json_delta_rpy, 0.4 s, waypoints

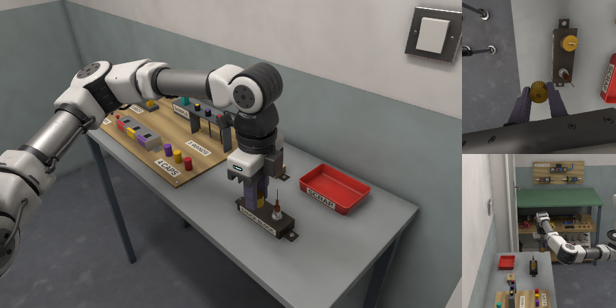R 661 -173 124, -1 0 -100, 98 20 -1, 27. Base. Camera 314 -517 566, 53 63 -57, 74 -67 -5

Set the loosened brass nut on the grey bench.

{"arm": {"position": {"x": -9.9, "y": 0.3, "z": -19.3}, "rotation": {"roll": -0.5, "pitch": -0.1, "yaw": -48.0}, "grip": 0.12}, "base": {"forward": 0.1, "left": 0.0, "turn_left": 0.0}}
